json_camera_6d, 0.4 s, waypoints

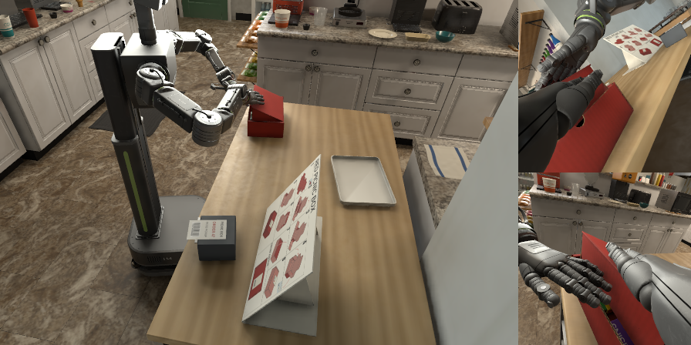R -64 -304 1569, -27 37 89, 76 -49 43, 25, tips 47 87 62, 23 120 82, 4 129 85, -15 121 83, -33 103 72. L -100 -293 1651, 16 98 13, -51 -3 86, 24, tips 47 -87 62, 22 -121 81, 4 -126 89, -15 -122 82, -33 -104 67. Base. Camera 1757, 3 -77 -63
{"right": {"position": [-0.064, -0.304, 1.569], "rotation": [-0.589, -0.794, 0.151, 0.763, -0.485, 0.427], "gripper": 0.025, "thumb": [0.047, 0.087, 0.062], "index": [0.023, 0.120, 0.082], "middle": [0.004, 0.129, 0.085], "ring": [-0.015, 0.121, 0.083], "little": [-0.033, 0.103, 0.072]}, "left": {"position": [-0.100, -0.293, 1.651], "rotation": [-0.842, 0.206, -0.498, -0.514, -0.027, 0.858], "gripper": 0.024, "thumb": [0.047, -0.087, 0.062], "index": [0.022, -0.121, 0.081], "middle": [0.004, -0.126, 0.089], "ring": [-0.015, -0.122, 0.082], "little": [-0.033, -0.104, 0.067]}, "base": [0.000, 0.000, 0.000]}

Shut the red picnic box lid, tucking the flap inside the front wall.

{"right": {"position": [-0.072, -0.291, 1.580], "rotation": [-0.585, -0.798, 0.146, 0.761, -0.479, 0.437], "gripper": 0.025, "thumb": [0.047, 0.088, 0.062], "index": [0.022, 0.120, 0.081], "middle": [0.004, 0.129, 0.086], "ring": [-0.015, 0.119, 0.085], "little": [-0.033, 0.100, 0.074]}, "left": {"position": [-0.110, -0.288, 1.656], "rotation": [-0.835, 0.214, -0.508, -0.525, -0.028, 0.851], "gripper": 0.024, "thumb": [0.047, -0.087, 0.062], "index": [0.022, -0.121, 0.082], "middle": [0.004, -0.129, 0.085], "ring": [-0.015, -0.122, 0.082], "little": [-0.036, -0.105, 0.066]}, "base": [0.000, 0.000, 0.000]}
